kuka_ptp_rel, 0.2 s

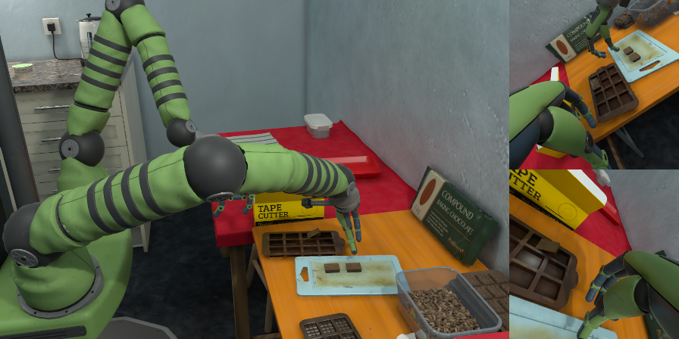R joints 17 55 37 87 -46 24 -38, 747 -75 46, 23 -7 -97, 38 93 2, 36, tips 15 15 147, 23 66 144, 6 66 143. L joints -20 21 11 142 -107 36 120, 450 68 97, 0 0 -100, -100 6 0, 39, tips 16 -2 145, 15 -79 143, 6 -34 81. Torso joints 271. Camera 373 -1097 718, 12 91 -40, 99 -14 -4

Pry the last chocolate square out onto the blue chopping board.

R: PTP_REL {A1 -9.97, A2 -4.69, A3 -12.04, A4 6.63, A5 -4.26, A6 -11.46, A7 10.13}
R: GRIP(35.5)
